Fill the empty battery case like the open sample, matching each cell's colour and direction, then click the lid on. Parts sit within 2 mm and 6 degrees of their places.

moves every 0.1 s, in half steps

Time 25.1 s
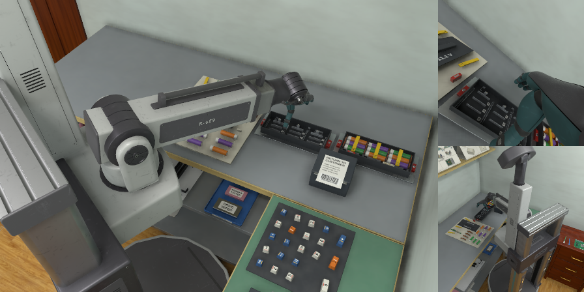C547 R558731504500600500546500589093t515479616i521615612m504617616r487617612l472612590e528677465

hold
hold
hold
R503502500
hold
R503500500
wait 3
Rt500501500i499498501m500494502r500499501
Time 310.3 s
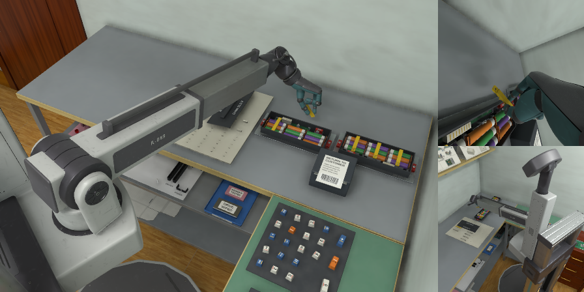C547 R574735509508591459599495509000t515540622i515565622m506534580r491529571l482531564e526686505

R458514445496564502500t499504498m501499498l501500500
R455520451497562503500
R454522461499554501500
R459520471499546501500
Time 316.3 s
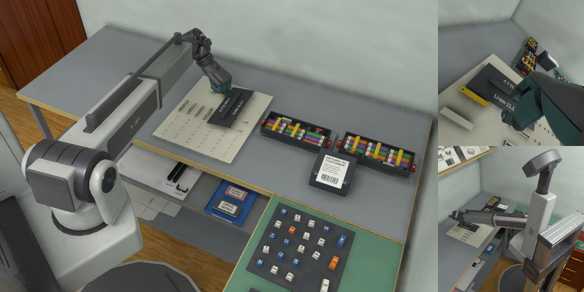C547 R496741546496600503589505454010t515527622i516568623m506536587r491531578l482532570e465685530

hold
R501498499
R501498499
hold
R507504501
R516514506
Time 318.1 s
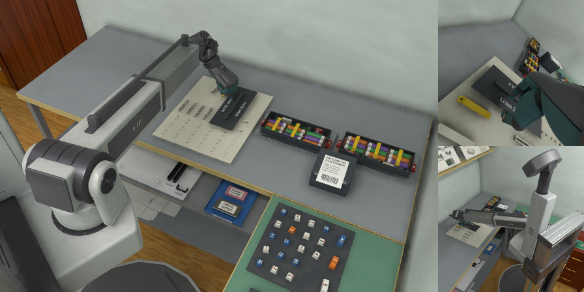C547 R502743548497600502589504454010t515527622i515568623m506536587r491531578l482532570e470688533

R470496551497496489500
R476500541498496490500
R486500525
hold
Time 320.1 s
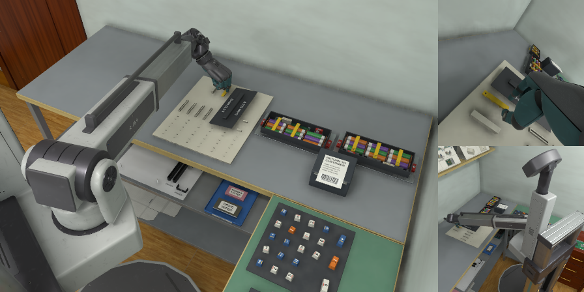C547 R498746558504600501590497457006t515530622i515567623m506536587r491531578l482532570e463693542

R512528505t500504500i501496499
R507522501i501496499
R503512500t500504500i500498500
R501504499t500504500i499503500
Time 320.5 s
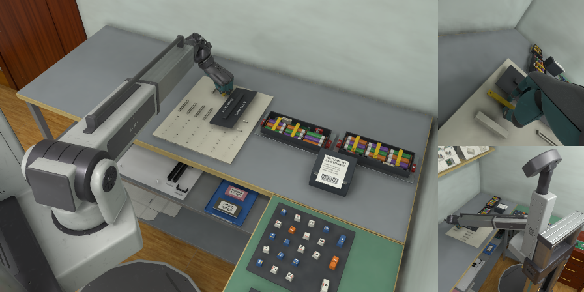C547 R500751559504600501590496457000t515534622i516562622m506536587r491531578l482532570e464697543

Ri499502500
Rt500503500i500498500
Rt499503500i500498500
Rt500503500i500500501
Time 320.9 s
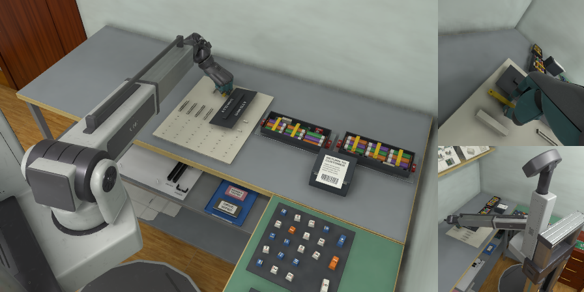C547 R500751559504600501590497457000t515537622i516563622m506536587r491531578l482532570e464697543

Rt499500500i500501500
Rt500502499i500497500m500499497r500499498l501500499
Rm500498496r500499496l501500497
Rt500504499i500496500m500498496l501499496
Rm501498496r500499496l501499496
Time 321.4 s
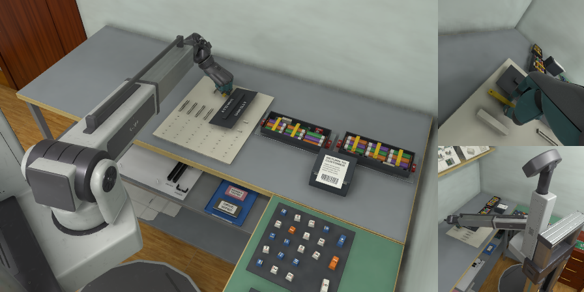C547 R500751559504600501590497457000t515539621i516563622m506535584r491531575l482532567e464697543

Rm501499496r500499496
Rt500504499r500499496
Rm500499496
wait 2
R503496500
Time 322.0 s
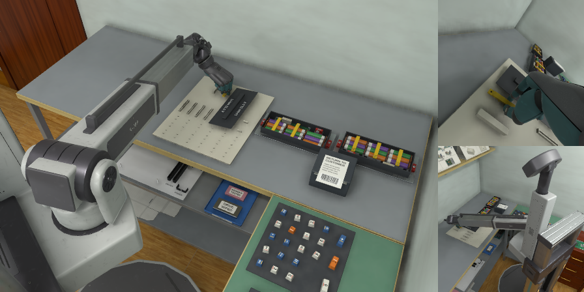C547 R500751559504600501590497457000t515539622i516563622m507534579r492529572l482531564e464697543

R503490500
R506474497
R511460494
R536448481t500505498i500496499r500500498
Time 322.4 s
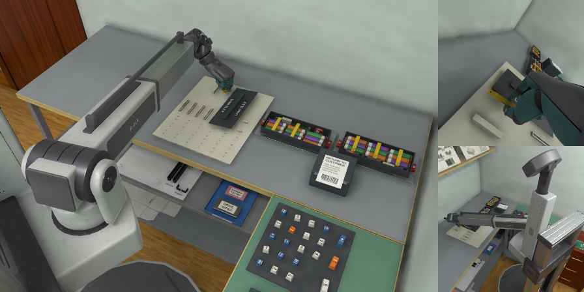C547 R501746558504600501590496457000t515539622i516563622m507534579r492529572l482531564e465693543

R564446466499502501500
R588454451
R602464439
R607478430
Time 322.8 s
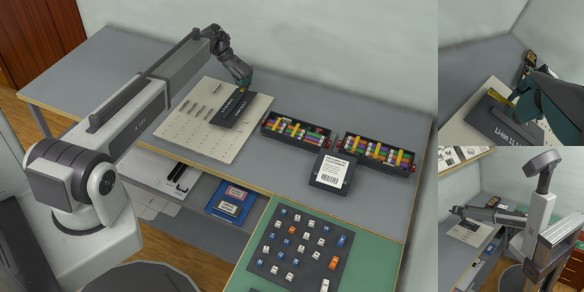C547 R520736547503600500590497456000t515539621i516563622m507534579r492530571l482531564e480684534

R608488426
R608496420
R605498414499502499500
R601500410
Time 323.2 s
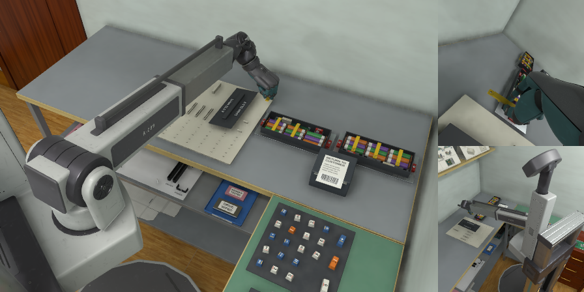C547 R542735530503600499590497456000t515539621i516563622m507534579r492530571l482531564e499683520

R598500408
R592500405
R589502402499502499500
R583510400
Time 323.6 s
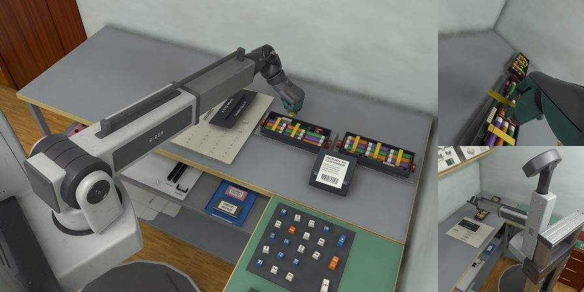C547 R561735510504600499589496455000t515539621i516563622m507534579r492530571l482531564e515683503

R578518400
R565524411
R550526427
R534522447
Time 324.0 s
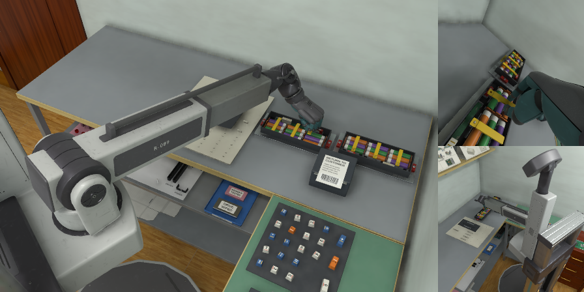C547 R574740492504600499589496455000t515539621i516563622m507534579r492530571l482531564e527687486

R523516466
R511508483
R504504496500502500500
hold
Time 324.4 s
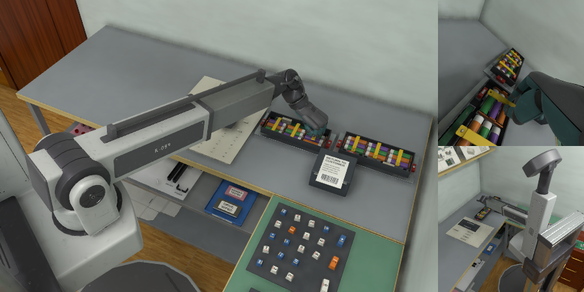C547 R576742489504600499589496454000t515539621i516563622m507534579r492530571l482531564e529689483

R500500500
hold
hold
R501510501500502503500
R502520504499504504500
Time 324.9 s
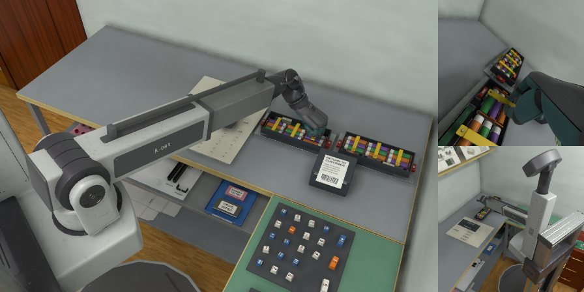C547 R576742489504600499589496454000t515539621i516563622m507534579r492530571l482531564e530689483

R503518503499504504500
R503508500
R503504497
R501504499
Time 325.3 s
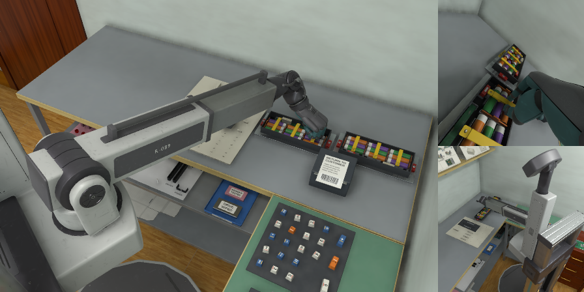C547 R576745489501600498588498452000t515539621i516563622m507534579r492530571l482531564e531691484

R501506499
R500506500
hold
hold
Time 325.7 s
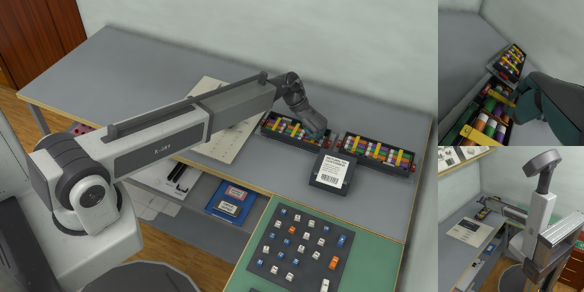C547 R576746490501600498588498452000t515539621i516563622m507534579r492530571l482531564e531692484

hold
Rt500502500i500498500r500500499
Rt500499500i500499500r500499500
Ri500501500r499500500
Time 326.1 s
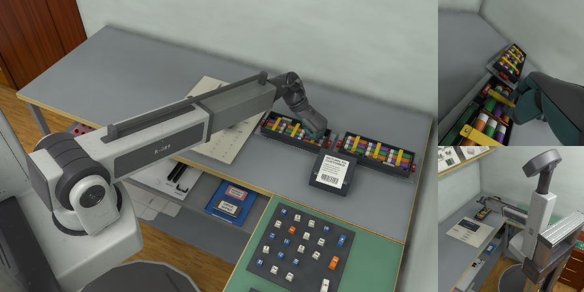C547 R576746489501600498588498452000t515538622i516563622m507534578r492529572l482531564e531692484

Rr500500499
Rt500499500i500501500r500500499
Ri500502500
Rt500497500i500503500
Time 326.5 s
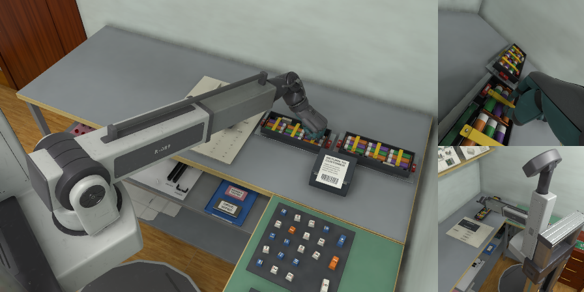C547 R576746489501600498588498452000t515537622i516565623m507534578r492529572l482531564e531692484

Rt500494500i500504500m500501503r500501502l500500502
Rt500491500i500504500m500501505r500501503
Rm500501505r500501503l500502504
Rt500495500m500501504r500501503l500502504
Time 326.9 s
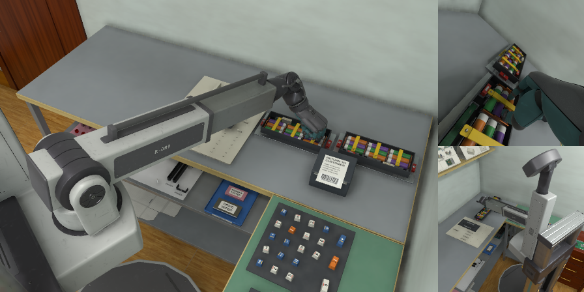C547 R576746489501600498588498452008t515529622i516569623m507535583r492530575l482532567e531692484

Ri499500500m500501503r500501503l500501502
R501496499i499499500m499501503l500500502
R501486499l500500503
R497476497i500499500m500501501
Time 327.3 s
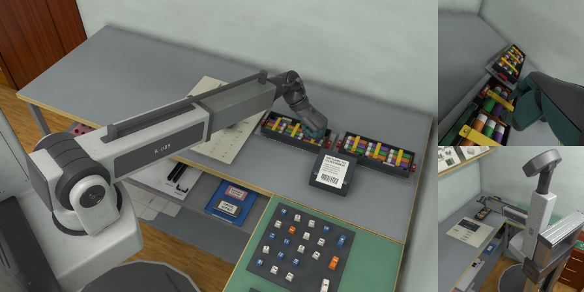C547 R576744489501600498588498452010t515527622i515569623m506536587r492531578l482532570e531691484

R490466493
R485466492
R485472492
R491484495
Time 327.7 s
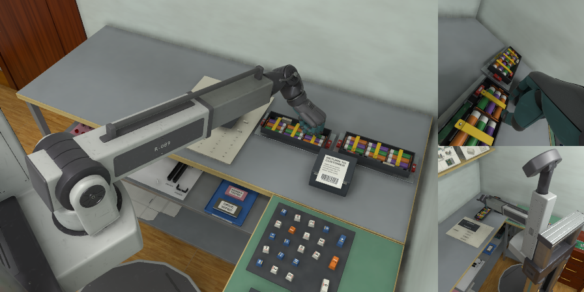C547 R573738488502600498588498452010t515527622i515568623m507536587r492531578l482532571e528685482

R497492497
hold
hold
hold
B504501500
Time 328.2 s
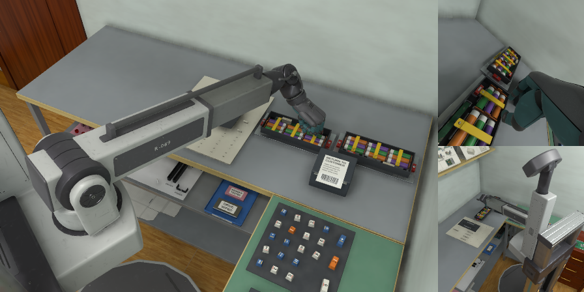C547 R572737488501600498588498452010t515527622i515568623m507536587r492531578l482532571e527684482

B514504500
B528509500
B541513500
B549515500
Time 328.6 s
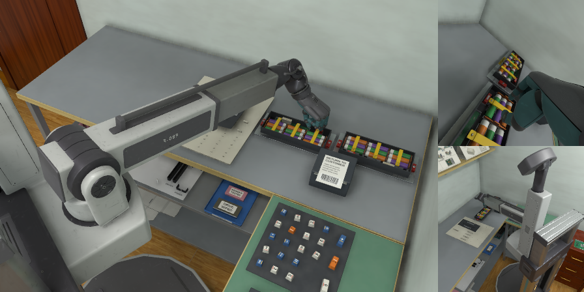C547 R579737496502600498588498452010t515527622i515568623m507536587r492531578l482532571e534685491

B551515500
R500498497 B549515499
B540513499
B528509500
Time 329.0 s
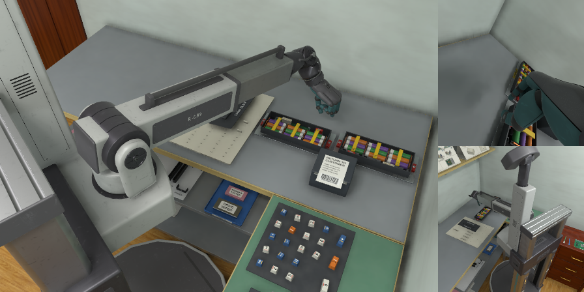C547 R592738514501600498588498452010t515527622i515568623m507536587r492531578l482532571e546684508

B513504500
hold
hold
hold
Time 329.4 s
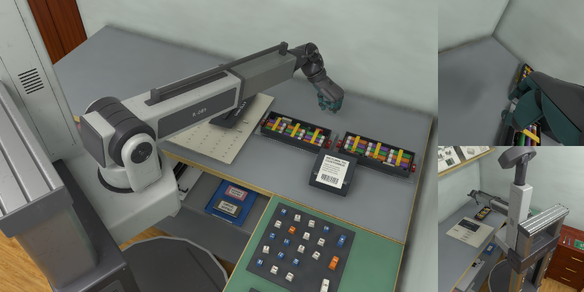C547 R593737516501600498588498452010t515527622i515568623m507536587r492531578l482532571e548684510

hold
hold
hold
hold
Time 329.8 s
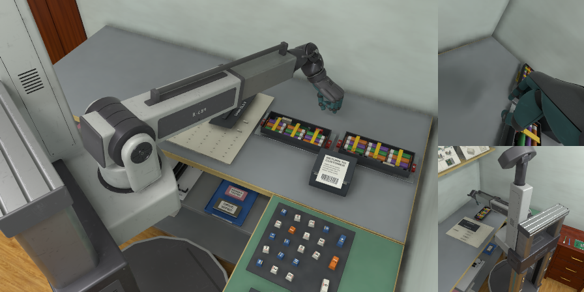C547 R593737516501600498588498452010t515527622i515568623m507536587r492531578l482532571e548684511

R503498497500494500500
R504494496500484500500
R504492493501472501500
R504490490501462501500
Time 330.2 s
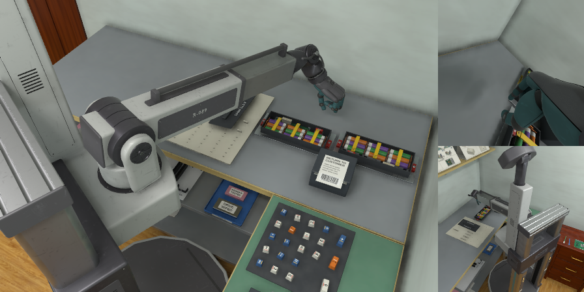C547 R594736515501600498594498465010t515527622i515568623m507536587r492531578l482532571e547683507

R499490489501452501500
R492492490501442501500
R483496490501438501500
R474498487503436500500
